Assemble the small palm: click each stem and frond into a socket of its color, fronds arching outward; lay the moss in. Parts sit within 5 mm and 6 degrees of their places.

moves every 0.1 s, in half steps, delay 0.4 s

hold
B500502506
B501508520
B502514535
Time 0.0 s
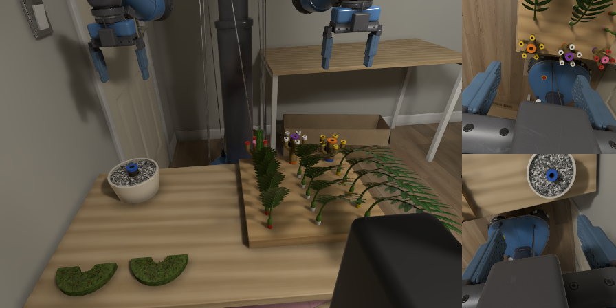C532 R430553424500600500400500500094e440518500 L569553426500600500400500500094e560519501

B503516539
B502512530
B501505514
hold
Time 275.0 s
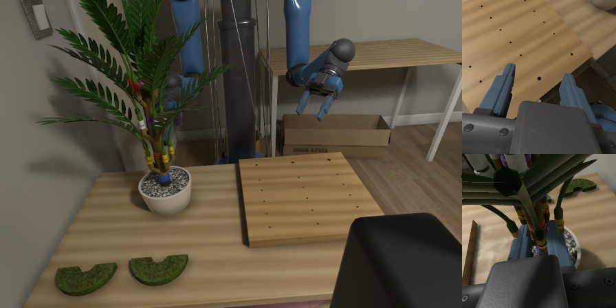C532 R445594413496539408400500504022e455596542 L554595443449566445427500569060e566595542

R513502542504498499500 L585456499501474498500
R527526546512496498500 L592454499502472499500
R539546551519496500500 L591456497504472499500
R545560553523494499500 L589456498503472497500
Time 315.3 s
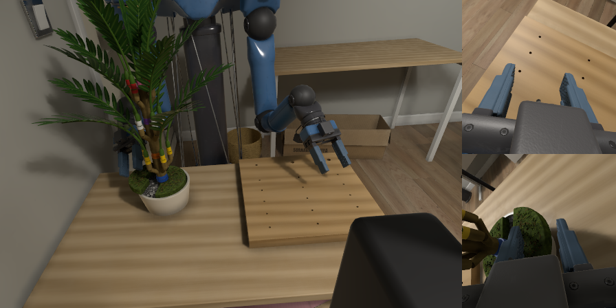C532 R422616409517549415413548511042e418630526 L565615402529558424407500465060e530629507

hold
R502498499500500500497
R510498497
R518500497499500498500
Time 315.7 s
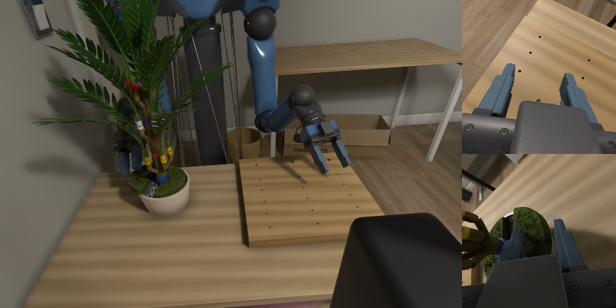C532 R422616409517549414413549511036e418630526 L565615402529558424407500465060e530629507

R522500495
R522500495499500498500
R522498495499500496500
R520498496499500496500
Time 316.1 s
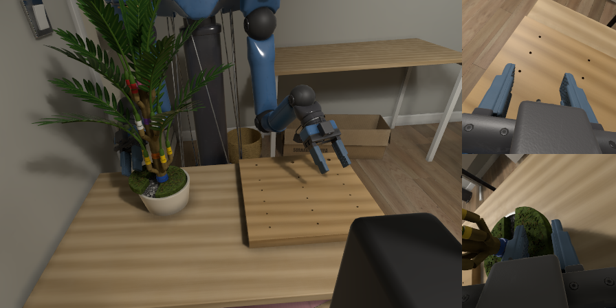C532 R423615409517549414413549511033e418630526 L565615402529558424407500465060e530629507

R520498496499500496500
R517500495501500496500
R510500497
R504500501499500498500
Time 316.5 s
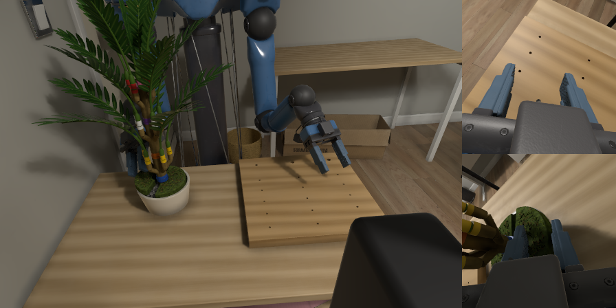C532 R428615408518548414414551511033e417630526 L565615402529558424407500465060e530629507

hold
R500498500
R496496499
R482488503
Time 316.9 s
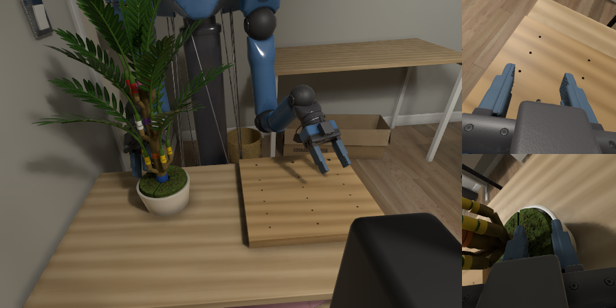C532 R431615407519548414416553511033e416630525 L565615402529558424407500465060e530629507

R468480506500498500540
R464480498501496504540
R467488487503494510540
R471496473507488515540
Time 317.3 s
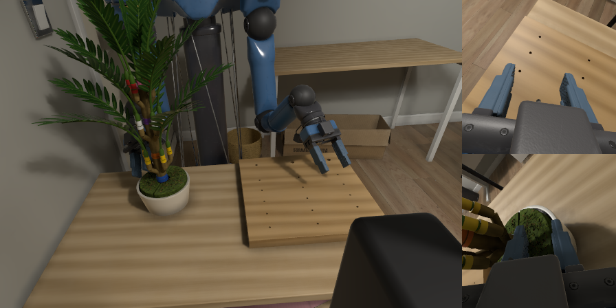C532 R430615407519547414416553511033e416630525 L565615402529558424407500465060e530629507

R472500464508482520540
R470494469508480527534
R468486478509480531500
R468480485509480531500
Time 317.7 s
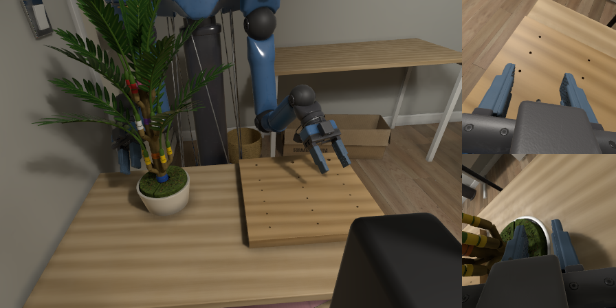C532 R423612406520550416413549508038e418631520 L565615402529558424406500465060e530629507

R469480487507482531500
R473484485504486532500
R474488485504488532500
R481492487502490527500
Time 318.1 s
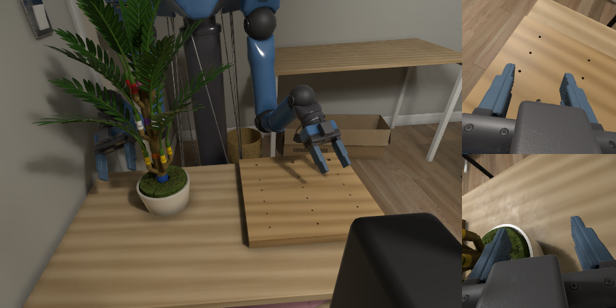C532 R416610400522559423405530496080e415630504 L565615402529558424406500465060e530629507

R487494491500494519500
R493496498501498510500
hold
hold
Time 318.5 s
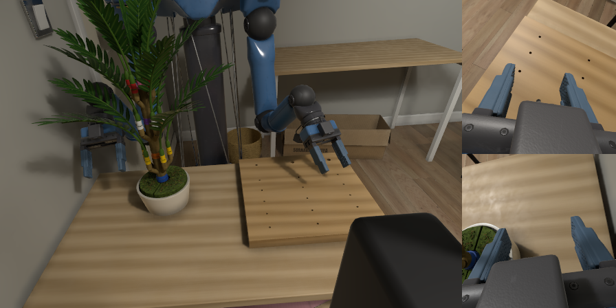C532 R410606396515566427401507486080e412628491 L565615402529558424407500465060e530629507

hold
hold
R500500500
hold
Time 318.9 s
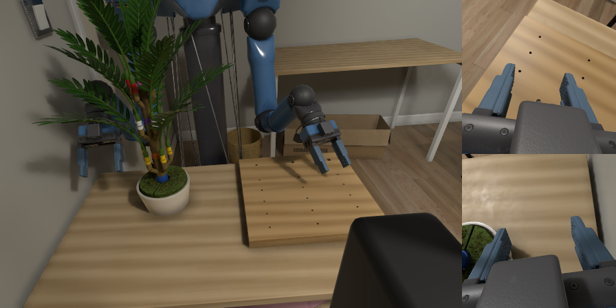C532 R409606396512568427401500484080e412627489 L565615402529558424407500465060e530629507

hold
hold
hold
hold
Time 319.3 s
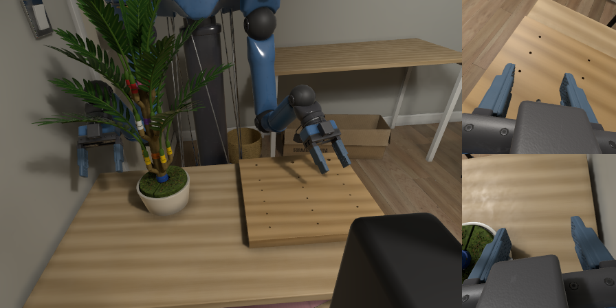C532 R409606396512568427401500484080e412628489 L565615402529558424407500465060e530629507

hold
hold
hold
hold
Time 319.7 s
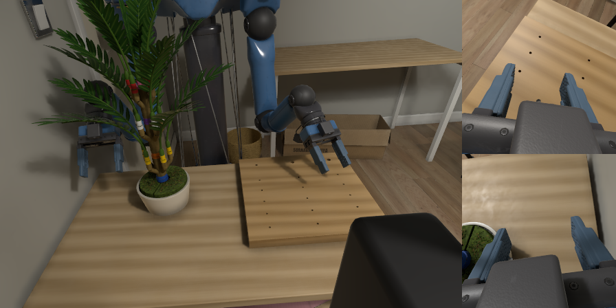C532 R409606396512568427401500484080e412628489 L565615402529558424407500465060e530629507

done
